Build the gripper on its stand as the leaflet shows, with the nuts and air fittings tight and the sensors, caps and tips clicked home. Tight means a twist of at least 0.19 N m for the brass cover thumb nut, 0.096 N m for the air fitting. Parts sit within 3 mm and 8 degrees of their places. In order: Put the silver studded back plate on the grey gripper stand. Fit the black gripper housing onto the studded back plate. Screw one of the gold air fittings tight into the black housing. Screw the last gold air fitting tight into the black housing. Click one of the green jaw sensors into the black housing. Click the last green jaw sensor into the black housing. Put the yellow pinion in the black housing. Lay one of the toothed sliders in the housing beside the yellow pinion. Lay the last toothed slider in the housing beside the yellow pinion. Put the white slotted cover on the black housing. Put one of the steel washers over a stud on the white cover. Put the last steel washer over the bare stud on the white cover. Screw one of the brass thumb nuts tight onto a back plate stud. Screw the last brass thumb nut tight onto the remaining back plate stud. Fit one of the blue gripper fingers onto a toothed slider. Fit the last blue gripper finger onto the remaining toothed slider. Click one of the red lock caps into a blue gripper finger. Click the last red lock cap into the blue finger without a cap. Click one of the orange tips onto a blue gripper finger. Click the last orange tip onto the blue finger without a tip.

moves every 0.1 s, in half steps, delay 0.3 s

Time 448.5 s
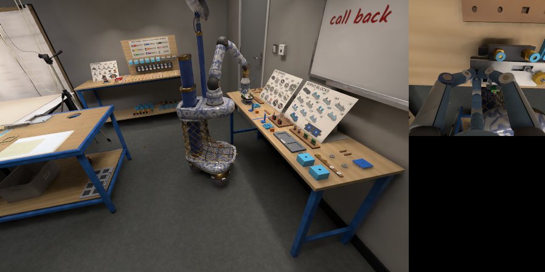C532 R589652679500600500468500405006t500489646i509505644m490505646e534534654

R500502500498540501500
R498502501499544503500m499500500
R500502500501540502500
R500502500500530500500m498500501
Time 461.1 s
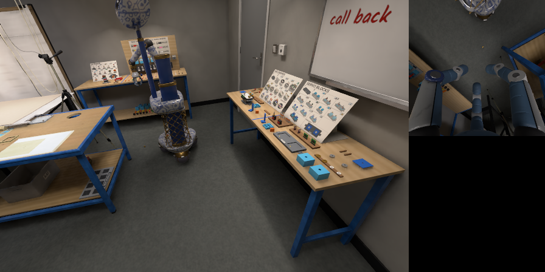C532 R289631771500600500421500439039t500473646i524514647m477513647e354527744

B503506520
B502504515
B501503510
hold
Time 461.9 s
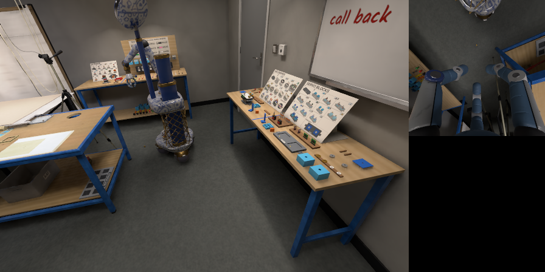C532 R277631759500600500429500429039t500473646i524514647m477513647e345527740

R500510500e500510500
R500518500e502520499
R500522500e502526499
R500528500e500530500
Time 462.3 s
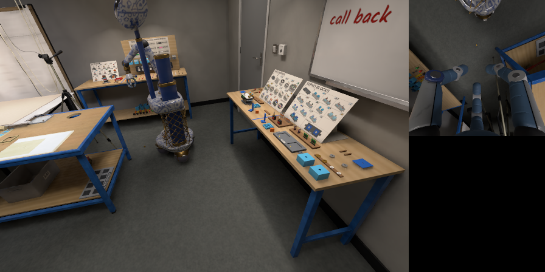C532 R277632759500600500429500430039t500473646i524514647m477513647e345527740

R500534500e500536500
R500540500e500540500
R500546500e498542501
R500552500e495544503
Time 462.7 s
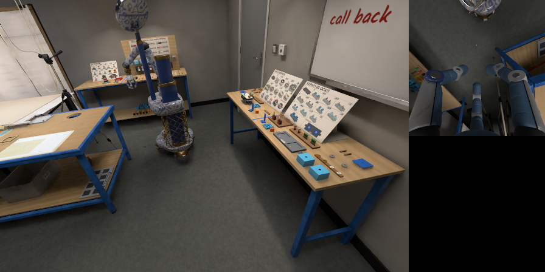C532 R277637759500600500429500430039t500473646i524514647m477513647e345532740

R500548500e498542501
R500542500e500542500
R500540500e502542499
R501542502e500542500
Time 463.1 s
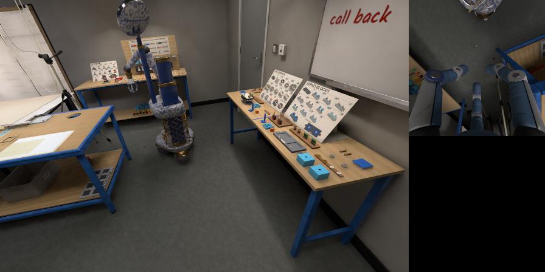C532 R277647759500600500429500430039t500473646i524514647m477513647e345541741

R500538500e502540499
R500538500e502540499
R502542499e500540500
R500540500e500540500
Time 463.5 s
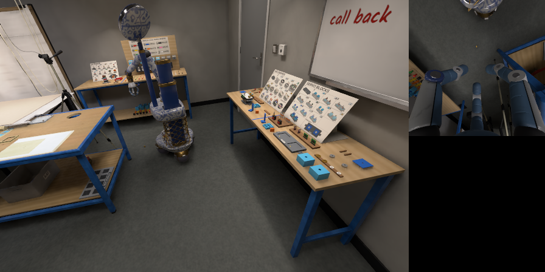C532 R277657759500600500429500430039t500473646i524514647m477513647e345551741

R500540500e500540500
R500540500e500540500
R500538500e500540500
R500538500e502540499
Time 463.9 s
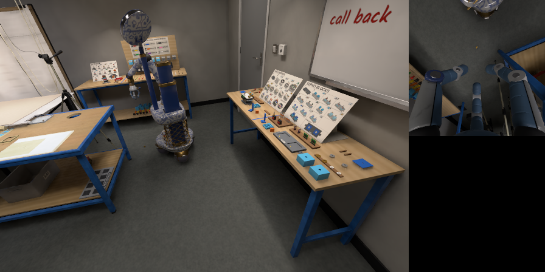C532 R277666759500600500429500430039t500473646i524514647m477513647e345560741

R500542500e500542500
R500540500e500542500
R501538502e502540499
R501542502e500540500
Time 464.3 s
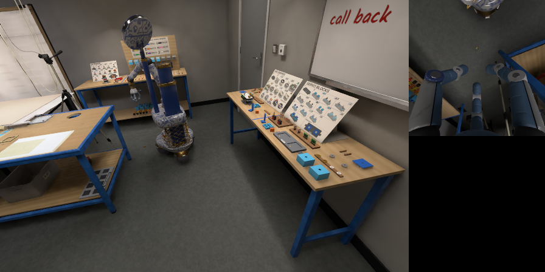C532 R277675759500600500429500430039t500473646i524514647m477513647e345569740

R500542500e498540501
R500540500e500540500
R502538499e502540499
R502538499e502540499
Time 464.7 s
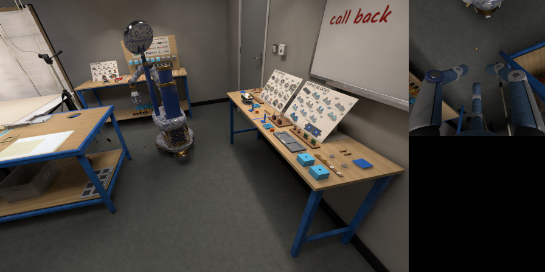C532 R277684759500600500429500430039t500473646i524514647m477513647e345578740

R500540500e500540500
R500540500e500540500
R500540500e500540500
R500538500e500540500
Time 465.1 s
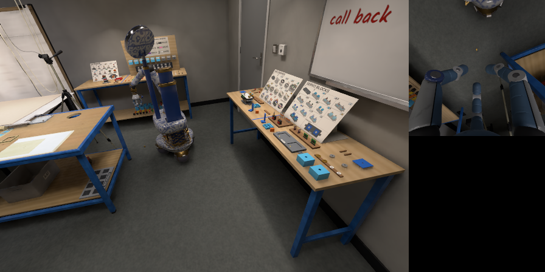C532 R278693759500600500429500430039t500473646i524514647m477513647e345586740

R500540500e500540500
R500540500e500540500
R500540500e500540500
R500538500e500540500
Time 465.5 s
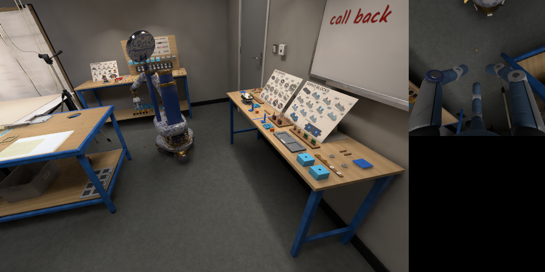C532 R277702759500600500429500430039t500473646i524514647m477513647e345595740

R500538500e501540502
R500538500e501540502
R500538500e500540500
R500540500e499540498
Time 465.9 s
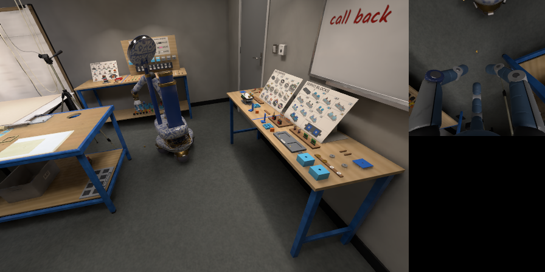C532 R277710759500600500429500430039t500473646i524514647m477513647e345604740

R500540500e500540500
R500540500e500540500
R500538500e500540500
R500534500e502538499
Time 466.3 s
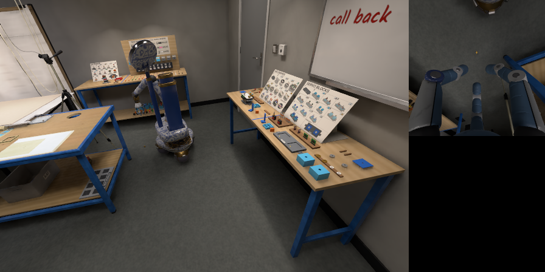C532 R277719759500600500429500430039t500473646i524514647m477513647e345613740

R501528502e506538499
R500522500e504530500
R500514500e502518499
R500508500e500508500
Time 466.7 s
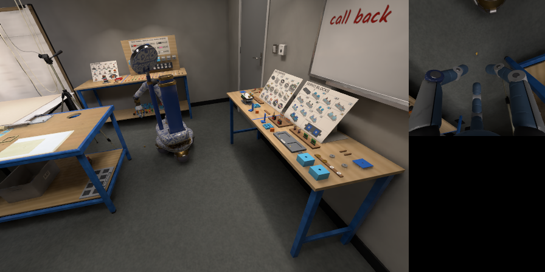C532 R277728759500600500429500430039t500473646i524514647m477513647e345622740

hold
hold
R494518501
R488538503
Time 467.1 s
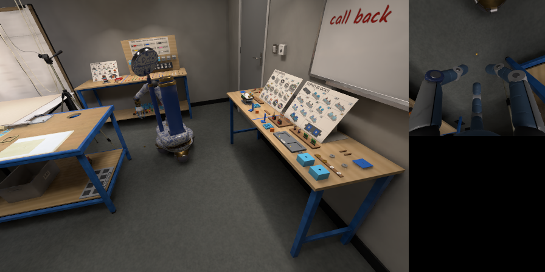C532 R277731759500600500429500430039t500473646i524514647m477513647e346626740

R480564505
R472586508
R467600511
R464606510
